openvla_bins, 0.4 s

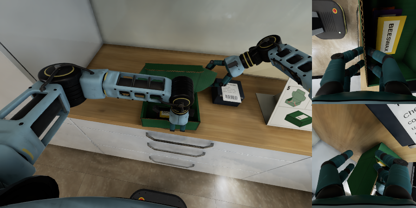R 237 -117 620, -70 33 64, 32 94 -12, 48, tips 19 -32 131, 19 32 131, -19 32 131, -19 -33 131. L 89 81 572, 9 51 85, 16 -85 50, 0, tips 19 6 129, 19 -6 128, -19 -3 129, -19 9 128. Base. Head 10 54. Camera 563, 0 -59 -81

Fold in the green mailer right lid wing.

129 129 127 128 128 128 110 128 128 128 128 128 128 128 128 127 128 128 128 129 128 127 128 128 128 0 128 128 128 128 128 128 128 128 128 128 128 128 128 128 128 128 128
